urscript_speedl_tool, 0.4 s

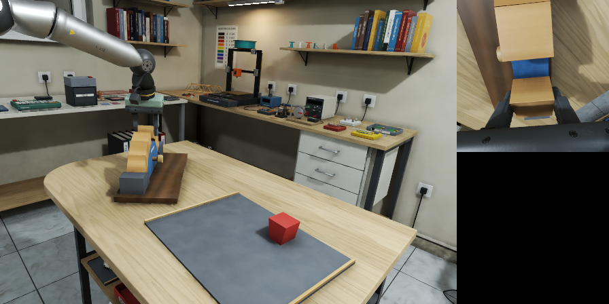R -253 262 956, -1 98 21, -100 0 -5, 49. Base. Camera 406, 2 32 95, 100 -6 0

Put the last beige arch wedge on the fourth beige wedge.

speedl(in_tool([0.002, 0.000, 0.017, 0.00, 0.00, 0.00]), a=5)
rq_move(164)
set_base([0.000, 0.000, 0.000])
